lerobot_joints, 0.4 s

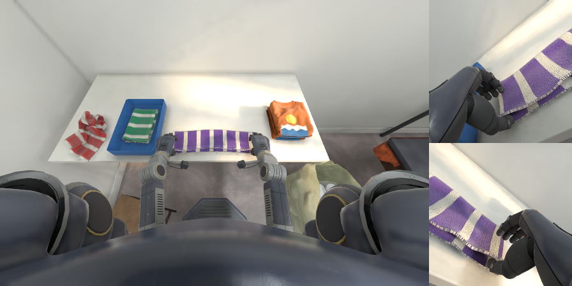R joints 18 -26 -13 111 6 -27 -13, 420 -185 32, 38 1 -93, 93 0 38, 45, tips 15 17 124, 21 76 125, 4 76 126, -13 77 122, -28 79 109. L joints 27 -27 -16 112 16 -29 -27, 417 197 32, 38 0 -93, -93 0 -38, 44, tips 15 -17 125, 21 -76 125, 4 -76 126, -12 -77 122, -28 -79 109. Torso joints 624. Base. Head 0 62. Camera 96 0 666, 47 0 -88, 0 -100 0
{"right_j1.pos": 17.8, "right_j2.pos": -26.0, "right_j3.pos": -12.8, "right_j4.pos": 111.1, "right_j5.pos": 6.0, "right_j6.pos": -26.9, "right_j7.pos": -13.1, "right_grip.pos": 46, "right_thumb_x.pos": 15.0, "right_thumb_y.pos": 16.8, "right_thumb_z.pos": 124.3, "right_index_x.pos": 20.7, "right_index_y.pos": 76.3, "right_index_z.pos": 125.4, "right_middle_x.pos": 3.9, "right_middle_y.pos": 76.3, "right_middle_z.pos": 125.8, "right_ring_x.pos": -12.7, "right_ring_y.pos": 76.9, "right_ring_z.pos": 121.8, "right_little_x.pos": -27.8, "right_little_y.pos": 78.7, "right_little_z.pos": 109.4, "left_j1.pos": 27.3, "left_j2.pos": -27.2, "left_j3.pos": -15.8, "left_j4.pos": 111.5, "left_j5.pos": 15.6, "left_j6.pos": -28.6, "left_j7.pos": -26.5, "left_grip.pos": 46, "left_thumb_x.pos": 14.8, "left_thumb_y.pos": -17.4, "left_thumb_z.pos": 124.5, "left_index_x.pos": 20.8, "left_index_y.pos": -76.0, "left_index_z.pos": 125.3, "left_middle_x.pos": 3.7, "left_middle_y.pos": -76.3, "left_middle_z.pos": 125.7, "left_ring_x.pos": -12.1, "left_ring_y.pos": -76.5, "left_ring_z.pos": 121.8, "left_little_x.pos": -27.6, "left_little_y.pos": -78.9, "left_little_z.pos": 109.0, "t1.pos": 624.0, "forward.pos": 0.0, "left.pos": 0.0, "turn_left.pos": 0.0, "pan.pos": -0.1, "tilt.pos": 61.9}

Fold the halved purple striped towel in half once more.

{"right_j1.pos": 17.3, "right_j2.pos": -27.4, "right_j3.pos": -12.2, "right_j4.pos": 112.4, "right_j5.pos": 6.3, "right_j6.pos": -26.8, "right_j7.pos": -13.5, "right_grip.pos": 46, "right_thumb_x.pos": 15.0, "right_thumb_y.pos": 17.0, "right_thumb_z.pos": 124.7, "right_index_x.pos": 20.8, "right_index_y.pos": 76.3, "right_index_z.pos": 125.4, "right_middle_x.pos": 3.8, "right_middle_y.pos": 75.9, "right_middle_z.pos": 126.2, "right_ring_x.pos": -12.6, "right_ring_y.pos": 76.9, "right_ring_z.pos": 121.8, "right_little_x.pos": -27.8, "right_little_y.pos": 78.8, "right_little_z.pos": 109.4, "left_j1.pos": 26.5, "left_j2.pos": -28.7, "left_j3.pos": -14.9, "left_j4.pos": 112.9, "left_j5.pos": 16.2, "left_j6.pos": -28.6, "left_j7.pos": -27.1, "left_grip.pos": 46, "left_thumb_x.pos": 14.9, "left_thumb_y.pos": -17.4, "left_thumb_z.pos": 124.5, "left_index_x.pos": 20.5, "left_index_y.pos": -76.2, "left_index_z.pos": 125.6, "left_middle_x.pos": 3.7, "left_middle_y.pos": -76.4, "left_middle_z.pos": 125.7, "left_ring_x.pos": -12.0, "left_ring_y.pos": -76.6, "left_ring_z.pos": 121.8, "left_little_x.pos": -27.1, "left_little_y.pos": -79.0, "left_little_z.pos": 109.7, "t1.pos": 624.0, "forward.pos": 0.1, "left.pos": 0.0, "turn_left.pos": 0.0, "pan.pos": -0.1, "tilt.pos": 61.9}
